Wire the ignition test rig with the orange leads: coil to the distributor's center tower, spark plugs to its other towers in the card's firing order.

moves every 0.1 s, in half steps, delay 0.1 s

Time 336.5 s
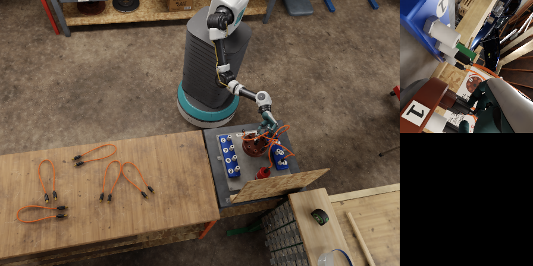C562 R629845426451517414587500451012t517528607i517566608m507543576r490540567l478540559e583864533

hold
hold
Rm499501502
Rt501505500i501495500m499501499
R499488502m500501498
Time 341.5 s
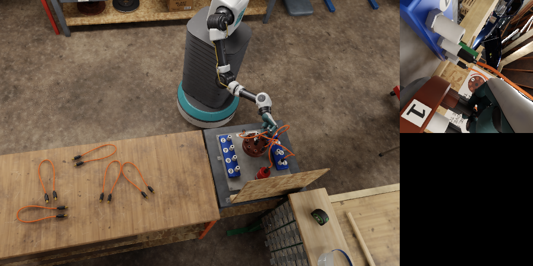C562 R628846423450517415587502450000t511551603i520545606m506544562r490542559l478540553e584863533

Rt506473505i497522501m500500509r500499503
Rt505489501m500501510r500500504
R500498500t502499499i499502500m499501510r500500503
R502502507t501504499i500497501m499501508
R503504510500500497500m499502508r500499501
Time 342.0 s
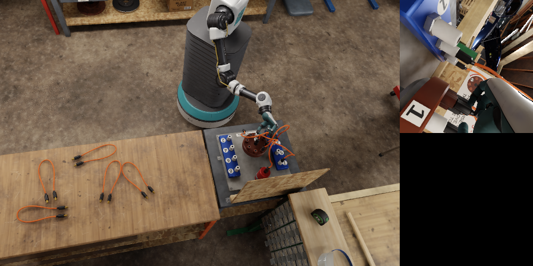C562 R629846425451517415587501450015t517525607i517569607m506542573r490541565l479540559e584863533

R504506508i500498500m500503507r500499501
Rm500503506
R500502503
hold
hold
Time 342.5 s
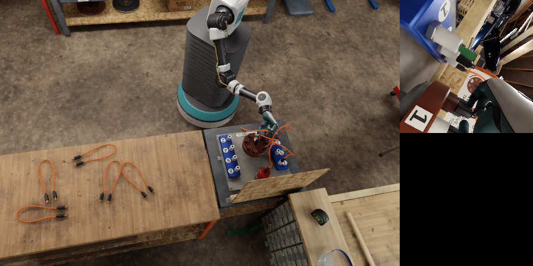C562 R629847426451518415587500450012t517528607i517566608m506544579r490540566l479540559e584864534

Rm500502502
Rm500501501
Rt500504500i501495500m500500496
R497498500t500505500m500499495
Ri500495500
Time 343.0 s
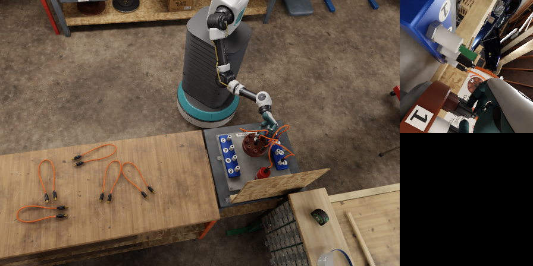C562 R629847426451518415587500450008t517531607i518563608m506545576r490540566l479540559e584864534

Ri500495500
Ri500500499m500499500
Rt500499499i500499499
Rt501508495i502489494m500500499r500500499l500500499
Rt503521487i505478486m500500497r500500497l500500498
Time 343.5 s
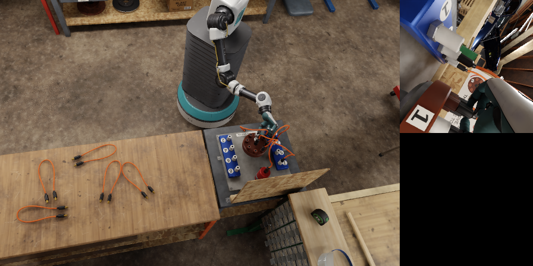C562 R629847426451518415587500450005t517532606i518562608m506544574r490540566l479540559e584864534

Rt505530479i508471476m500500497l500500497
Ri507472477m500500497r500500497
Rm500500497r500500497l501501498
Rt504528480i507472478m500500497l501501498
Rm500500497r500500497l501501498
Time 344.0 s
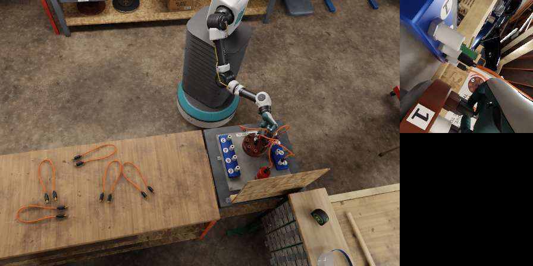C562 R629847425451518415587500450000t518537604i518559607m506544568r490540561l479540555e584864534

Rt504527479m500500497l500500498
R500496500i507470477m500500497r500501497l500500498
R498492499
R498484503498500499500m500500497r500501498l500501498
R502482507t504526480i507471475m500500499r500501498
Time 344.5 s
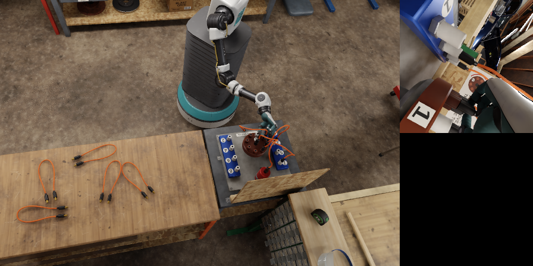C562 R628847424450517415586501450000t519539603i519554608m506546563r490541558l479541552e583864533

R506482509497500498500t504527481i507472474
R506482512t504529480i507475473r499501499
Rt504530478i507474473r499501499l500500499
Rt505530475i507474472
Rt506530474i508473471
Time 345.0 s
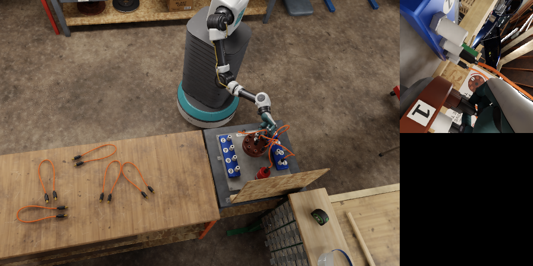C562 R628847424450516415586501449000t518542606i519550608m506547562r490543556l478542551e583864533

Rt506530473i508473470
Ri508472470m500499501
R502488507t505526478i507476475r500500501l500500501
R500492503501500498500t502512491i503491489m500497506r500500502
R499494502500500500500t500493499i499510497m500497510r500499505l501498504
R499494502t499486502i498516499m500497511r500498506l501498507
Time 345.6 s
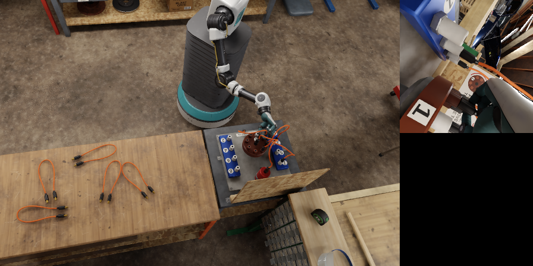C562 R627847424450516415586501449000t518542606i519551609m506546563r490543558l478541552e583864533

Rt499484502i498516498m500499511r500498505
Rt499488502i499510498m499500509r500499504
R497496498t500497499i500504499m499502507r500500503l500500502
R498492499t500501499i500499501m499501507r500500502
R500488500501500498500i500497501m500501507
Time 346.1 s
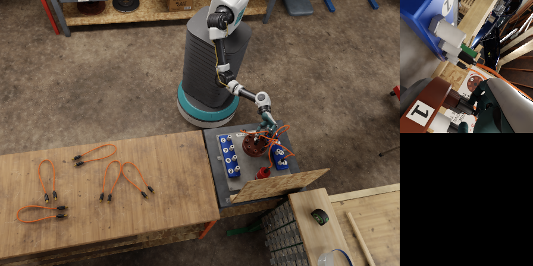C562 R628846425450515415587500450015t517526607i517569607m506543572r490541565l478539559e583864533

R503482502502500497500i500497501m500502507r500499501
R503480502t500501500
R505480504501502498500
R502482504
R500484503
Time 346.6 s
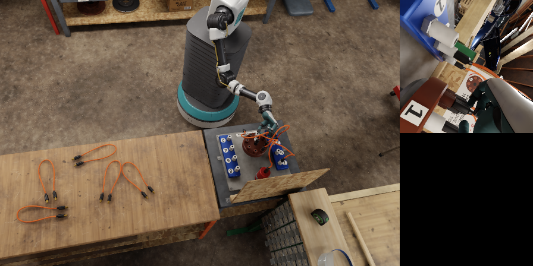C562 R629845426450517415586500450012t517528607i517567608m506543576r490540566l478539559e584863533

hold
hold
Rm500501501
Ri500498500m500501500
Rt500504500i501495500m500501498
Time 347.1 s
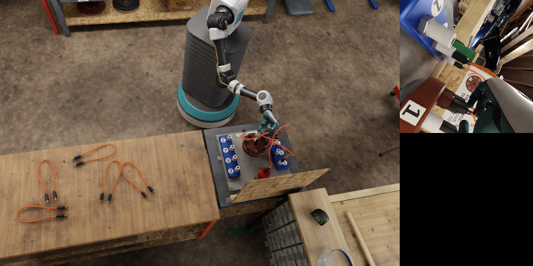C562 R629844426450518415586500449012t517528607i517567608m506543577r490540566l478539559e585863533

R499488502i501495500m500500498
Rt500504500i501495500
Ri500495500
Rt500502500i500495500
Rt500497500i500495500
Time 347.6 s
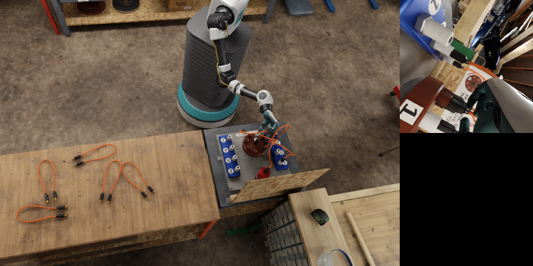C562 R629843426450517415586500449004t517533607i518559608m506543574r490540566l478539559e585863533

Rt501502498i501496498
Rt502514492i503486491m500500498r500501498l501500498
R499500502t503526484i505477482m500500497r500500497
R500508500503500500500t504528480i507473476m500500497r500500497l501500497
R502516501504500501500m500500497r500500497
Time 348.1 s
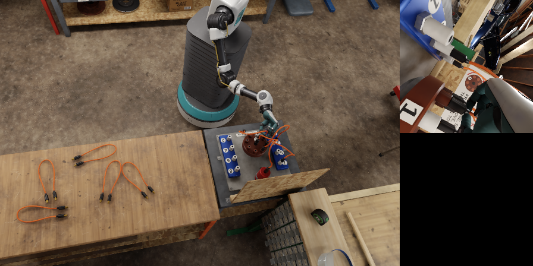C562 R629843425450517415586500449000t519538603i519554606m506543571r490540564l479539558e585863533

R502522501i507474478m500500497r500500497l501500498
R502524501504500501500t504526482m500500497r500500497l501501498
Rm500500497r500500497l500500498
R502520501t504525481i507473477m500500497l500500498
Ri507472477m500500497r500501497l500500498
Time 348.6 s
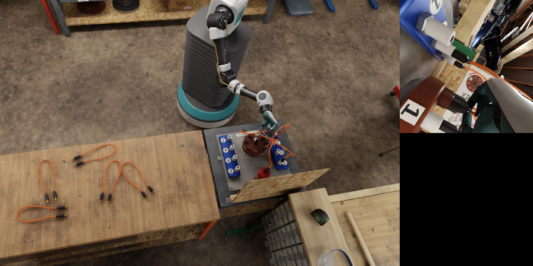C562 R629844425450519415586500449000t519540603i519555606m506544566r490540560l479540554e585862533

Rm500500497l500501498
Rr500501498
Rm500501498r500501498l500501499
Rr500501499l500501499
Rt504525481r500501499
R504528501503500502500r500502499
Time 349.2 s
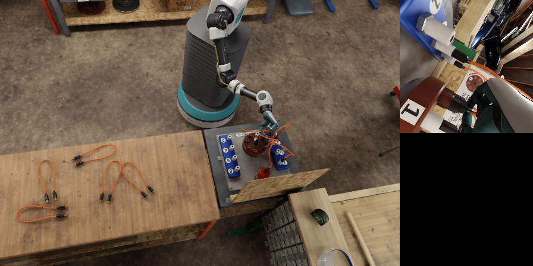C562 R629844425450519415586500449000t519540603i519555606m506545563r490542557l478541551e585862533

R504540501506500502500
R504550501508500503500
R506558499509500504500
R505564496
R505568496511502505500
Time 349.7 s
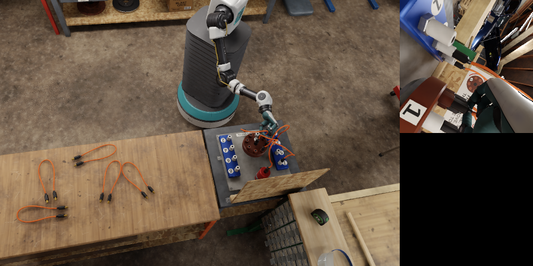C562 R629845425451520415587500450000t518541603i519555606m506545563r490543556l478542551e585862532

R506570495
R503570492
R503506492502500501500
hold
R505510494
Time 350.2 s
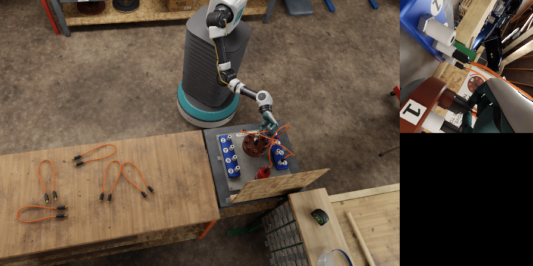C562 R629844425451521415587501450000t519541602i519555606m506545563r490543556l478542551e586861532

Rt504525482
Ri507473479
hold
hold
Rt502521487i505477484m500499502r499499501l500500501
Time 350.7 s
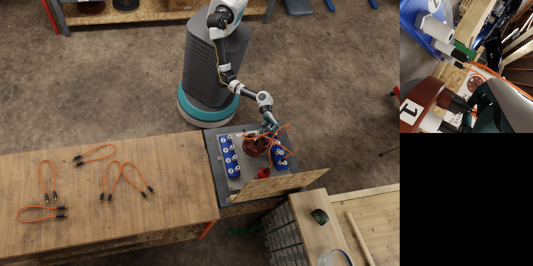C562 R629844424451520415587501450000t519541602i519554605m506545563r490543556l478542551e585861532

Rt500506499i502492495m500498504r499499502l501498503
Rt499492505i499507502m500497508r500498505l501497505
Rt498488506i498512502m500501508r500498508l500499504
Rt499486505i497514502m500501509l500500503
Rt499489503i497508501m500502509r500499505l500500502
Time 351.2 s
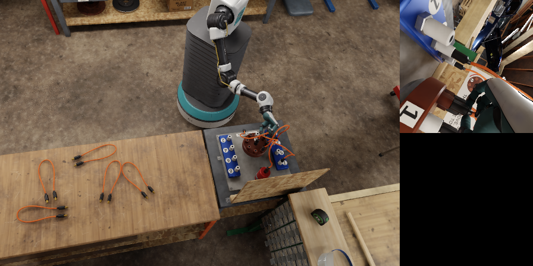C562 R629845424451521415587501450002t518534606i519560607m506542568r490541561l478539555e586862532

Rt500497499i499502500m499501509r500500502
Rt500502498i499499500m499502509l501500502
hold
Ri500499500m500503507l501500502
R500504497500500500500
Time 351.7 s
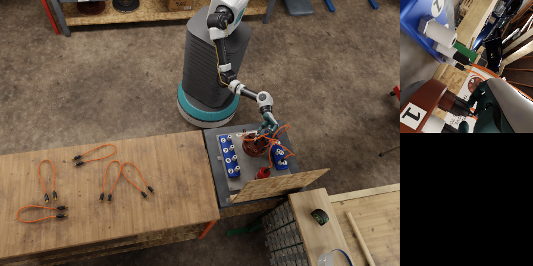C562 R629845424451520415587501450013t517527607i517567608m506542573r490540566l479539558e586862532

R500508500m500504507l500500501
R500512503497502500500
R501518506496502502500
R502520504
R501514506499500502500m499502503
